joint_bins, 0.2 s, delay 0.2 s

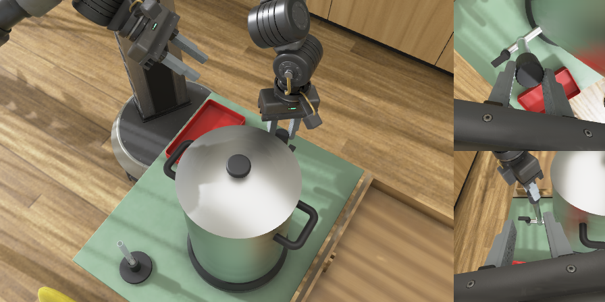R joints 102 33 -66 121 -71 -14 -47, 549 -54 436, 57 59 -57, 72 -69 0, 35. L joints 111 -3 -120 47 -73 37 126, 675 75 281, 8 -11 -99, -29 -95 8, 34. Torso joints 730. Camera 1101 -245 1108, -46 21 -86, 44 90 -2

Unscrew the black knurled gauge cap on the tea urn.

128 128 128 128 128 128 128 82 128 128 129 128 128 127 130 2 128
